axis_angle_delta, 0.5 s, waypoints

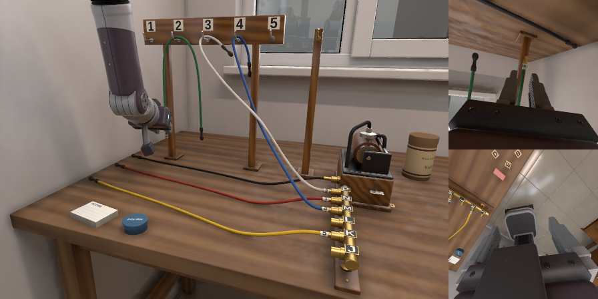R 484 -101 247, 0 0 -100, 0 -100 0, 94. L 390 636 113, 52 71 -48, -81 59 0, 25. Camera 149 -150 307, 46 83 -30, 87 -49 1

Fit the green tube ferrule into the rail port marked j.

right position: 0.0 0.0 0.0
left position: 1.8 2.3 -1.6; rotation: -0.79 0.60 0.13 0.1; gripper: 2.5
